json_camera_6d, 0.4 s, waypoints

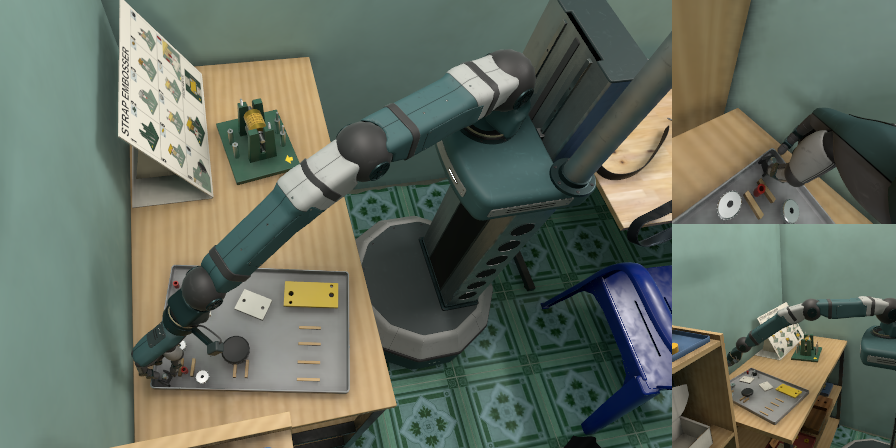R -335 286 988, -4 66 75, -93 25 -28, 9, tips 15 29 125, 15 63 125, 6 44 74. Base. Camera 1083, 8 -49 -87
{"arm": {"position": [-0.335, 0.286, 0.988], "rotation": [0.371, 0.707, -0.602, -0.927, 0.252, -0.276], "gripper": 0.009, "thumb": [0.015, 0.029, 0.125], "index": [0.015, 0.063, 0.125], "middle": [0.006, 0.044, 0.074]}, "base": [0.000, 0.000, 0.000]}

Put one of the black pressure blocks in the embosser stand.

{"arm": {"position": [-0.337, 0.287, 0.990], "rotation": [0.374, 0.705, -0.602, -0.926, 0.249, -0.283], "gripper": 0.009, "thumb": [0.015, 0.029, 0.125], "index": [0.016, 0.064, 0.125], "middle": [0.006, 0.043, 0.074]}, "base": [0.000, 0.000, 0.000]}
